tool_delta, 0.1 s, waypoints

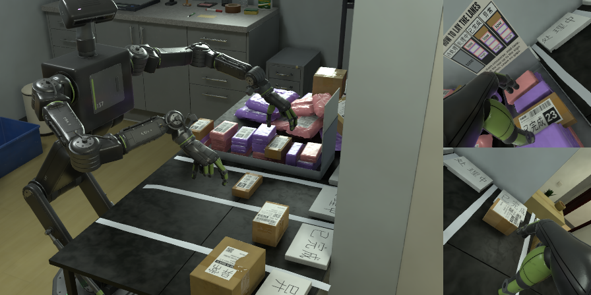R -55 889 1546, 7 100 -3, 90 -7 -43, 96, tips 15 -10 123, 23 103 125, 7 104 125, -10 40 66, -21 39 60. L 222 910 1997, 7 100 -3, -89 8 45, 84, tips 15 2 124, 24 -96 125, 6 -96 126, -10 -40 66, -22 -39 60. Base. Camera 1073, -1 45 89, 100 2 0

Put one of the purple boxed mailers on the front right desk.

R500500500500500500500t500499500i500501500m500501500r500500499l500500499 L501507505500500498499i500500500m500500500r500500499l500500500 B500500500
